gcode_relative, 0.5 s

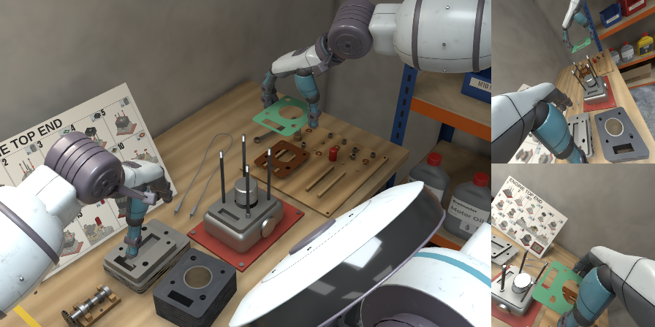R 619 -441 1093, 2 -1 -100, 100 8 2, 95, tips 21 -1 153, 30 115 155, 6 115 155. L 616 -49 1042, 1 0 -100, -49 87 -1, 119, tips 21 14 152, 30 -130 154, 6 -130 154. Base. Camera -30 322 1786, 55 -53 -65, -70 -71 -1

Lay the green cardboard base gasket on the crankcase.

T1 G91 G1 X13.3 Y53.0 Z-15.0 A0.0 B0.0 C0.0 S80.3
